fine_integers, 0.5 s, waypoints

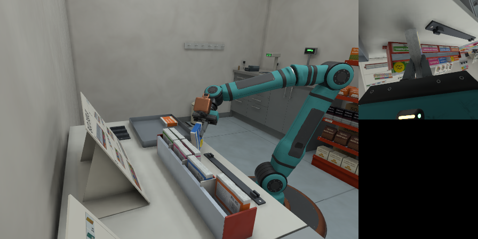R 464 -194 89, 76 27 -60, -33 94 0, 16. Base. Camera 1144 365 455, -67 -67 -33, -72 70 3
46393,-19356,8875,-3660,21852,1903,1556,0,0,0

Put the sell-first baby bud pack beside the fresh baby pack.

52828,-12811,16056,-7932,26415,1324,1479,-2,26,1
